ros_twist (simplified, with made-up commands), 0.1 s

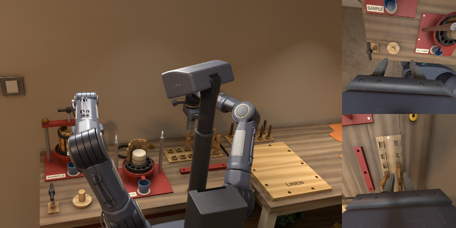R 581 -220 130, 0 0 -100, 100 0 0, 24. L 331 284 212, 0 0 -100, -1 -100 0, 62. Base. Camera -809 387 988, 83 -30 -46, -31 -95 7

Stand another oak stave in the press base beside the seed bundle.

right_twist: {linear: {x: 0.003, y: 0.002, z: -0.069}, angular: {x: 0.00, y: 0.00, z: 0.00}}
right_gripper: {position: 0.024}
left_twist: {linear: {x: 0.000, y: 0.000, z: 0.000}, angular: {x: 0.00, y: 0.00, z: 0.00}}
left_gripper: {position: 0.062}
cmd_vel: {linear: {x: 0.000, y: 0.000}, angular: {z: 0.00}}
